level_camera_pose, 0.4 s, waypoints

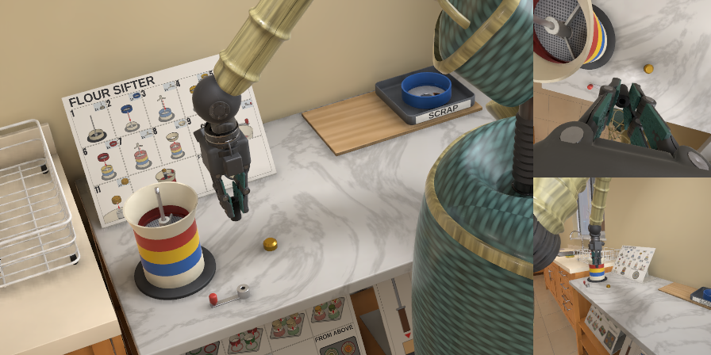R -177 1028 1360, 0 100 1, 93 0 38, 17. Camera 1208, -6 58 81, 99 11 0
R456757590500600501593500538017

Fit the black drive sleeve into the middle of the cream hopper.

R442740591500600501593500538012
